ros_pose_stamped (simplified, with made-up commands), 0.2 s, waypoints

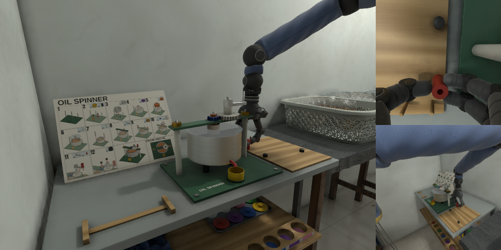R 742 -311 32, 2 5 -100, 40 91 6, 15, tips 0 -20 159, 15 17 161, -15 18 161. Base. Camera 348 505 353, 65 -72 -25, -75 -66 -4
pose: {position: {x: 0.7421, y: -0.3113, z: 0.0318}, orientation: {x: 0.207, y: 0.978, z: 0.029, w: 0.006}}
gripper: {position: 0.0152}
thumb: {thumb_x: 0.0000, thumb_y: -0.0204, thumb_z: 0.1587}
index: {index_x: 0.0152, index_y: 0.0170, index_z: 0.1605}
middle: {middle_x: -0.0152, middle_y: 0.0177, middle_z: 0.1608}
base: {forward: 0.0000, left: 0.0000, turn_left: 0.000}

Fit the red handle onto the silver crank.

pose: {position: {x: 0.7428, y: -0.3115, z: 0.0310}, orientation: {x: 0.207, y: 0.978, z: 0.030, w: 0.006}}
gripper: {position: 0.0000}
thumb: {thumb_x: 0.0000, thumb_y: -0.0168, thumb_z: 0.1566}
index: {index_x: 0.0152, index_y: 0.0138, index_z: 0.1584}
middle: {middle_x: -0.0152, middle_y: 0.0137, middle_z: 0.1587}
